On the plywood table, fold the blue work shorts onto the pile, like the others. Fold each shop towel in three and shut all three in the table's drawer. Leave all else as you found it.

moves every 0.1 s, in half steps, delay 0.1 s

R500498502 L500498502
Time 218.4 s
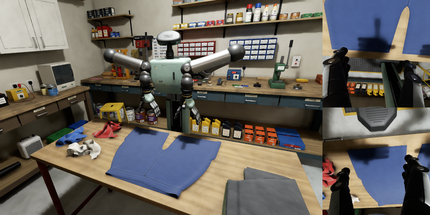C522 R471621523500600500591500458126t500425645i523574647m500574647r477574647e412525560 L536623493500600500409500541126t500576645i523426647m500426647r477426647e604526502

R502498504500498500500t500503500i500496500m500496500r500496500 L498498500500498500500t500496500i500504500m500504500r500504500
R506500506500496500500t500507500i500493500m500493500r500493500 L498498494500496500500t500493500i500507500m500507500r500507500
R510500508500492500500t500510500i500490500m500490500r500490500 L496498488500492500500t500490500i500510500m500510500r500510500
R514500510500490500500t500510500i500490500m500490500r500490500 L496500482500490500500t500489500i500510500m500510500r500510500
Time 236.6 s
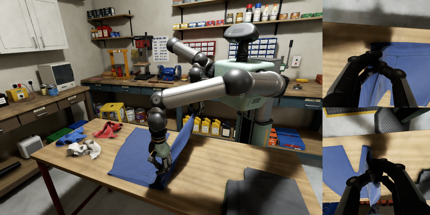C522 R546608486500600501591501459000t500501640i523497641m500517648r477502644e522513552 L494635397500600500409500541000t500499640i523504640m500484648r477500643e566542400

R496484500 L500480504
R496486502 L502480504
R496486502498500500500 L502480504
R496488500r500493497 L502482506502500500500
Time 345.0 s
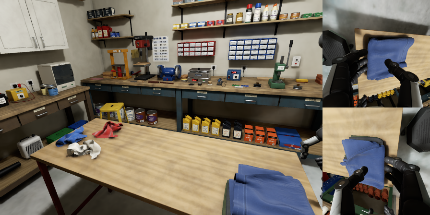C522 R636612383474596511588528463039t500471645i523528647m500528647r477528647e677512438 L617613338474596511411472537040t500530645i523472646m500472647r477472646e655526262

R468438519494500482500 L472438518492500482500e501444564
R480456510494500486500 L480456510494500486500e501460552
R488472506496500490500 L488470506496500490500
R496486504 L496486504
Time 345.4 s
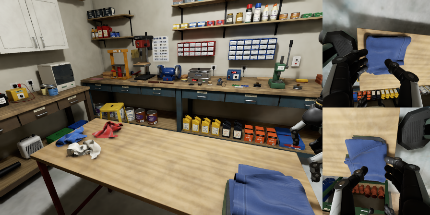C522 R629599386488599505592513462039t500471645i523528647m500528647r477528647e680509441 L610599341488599505408487538040t500530645i523472646m500472647r477472646e655514275

R500494500 L500496502
hold
hold
hold
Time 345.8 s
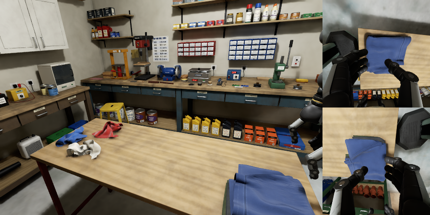C522 R628598387490599504592511462039t500471645i523528647m500528647r477528647e681508441 L609598341490599504408489538040t500530645i523472646m500472647r477472646e655513277

hold
R502500502
R502502502
hold
hold
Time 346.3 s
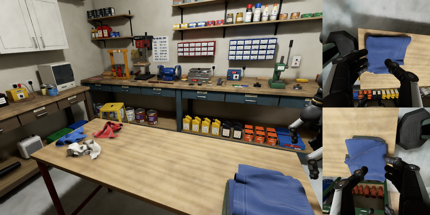C522 R628598387490599504592511462039t500471645i523528647m500528647r477528647e681509441 L609598341490599504408489538040t500530645i523472646m500472647r477472646e655514277

hold
B499498501
B498491504
L502498502 B495481509
B493470514
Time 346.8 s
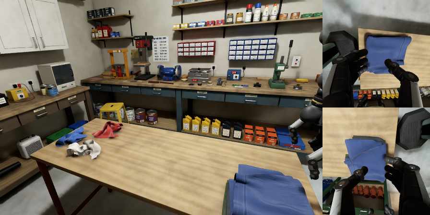C522 R628598387490599504592511462039t500471645i523528647m500528647r477528647e681509442 L610598341490599504408489538040t500530645i523472646m500472647r477472646e656514277

B491460517
R506496508 B489452520
B487446524
B486441527
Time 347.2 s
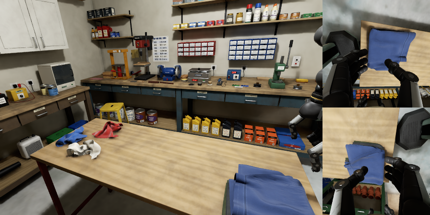C522 R634598396490599504594511467039t500471645i523528647m500528647r477528647e684508454 L618598350490599504406489533040t500530645i523472646m500472647r477472646e667513288

B486437528
B485435529
B485433530
B485435529
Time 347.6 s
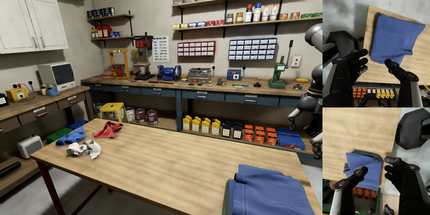C522 R643598411489599503596511475039t500471645i523528647m500528647r477528647e687508473 L630598364490599503404489525040t500530645i523472646m500472647r477472646e685514306

B486437528
B486441526
B488447523
B490456520
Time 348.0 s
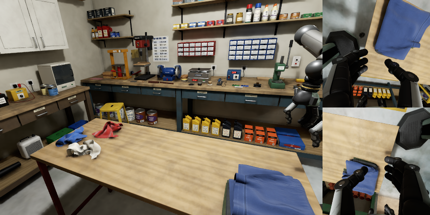C522 R650598428489599502598511483039t500471645i523528647m500528647r477528647e689509492 L642598380489599502402489517040t500530645i523472646m500472647r477472646e701514326

B491463517
B493472513
B495482508
B498492503
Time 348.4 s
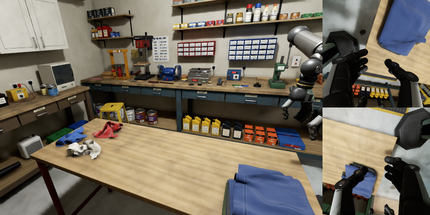C522 R654598439489599501599511488039t500471645i523528647m500528647r477528647e690509504 L648598390489599501401489512040t500530645i523472646m500472647r477472646e710514339

B501496502
B505491506
B509482512
B513473517
